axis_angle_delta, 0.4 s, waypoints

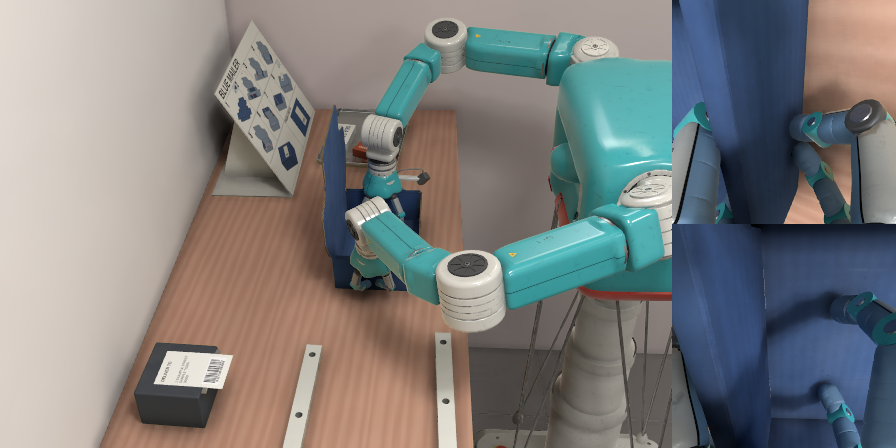R 476 -131 906, 1 -3 -100, 73 69 -2, 80, tips 0 -47 123, 47 0 123, 0 47 123, -47 0 124. L 482 92 917, 0 -39 -92, -69 67 -28, 16, tips 0 14 115, 16 0 117, 0 -16 118, -17 0 117. Base. Camera 411 1330 1928, 9 -81 -58, -100 -8 -4

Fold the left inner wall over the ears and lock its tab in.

right position: -0.1 -0.2 -0.9; rotation: -0.99 0.16 -0.05 1.2; gripper: 7.8; index: 0.0 0.0 0.1; middle: 0.0 -0.2 0.0; ring: 0.0 0.0 0.0
left position: 0.0 0.2 -1.8; rotation: -0.98 0.18 0.00 2.0; gripper: 1.6; thumb: 0.0 0.1 0.0; index: 0.0 0.0 0.0; middle: 0.0 0.0 0.0; ring: -0.1 0.0 0.1
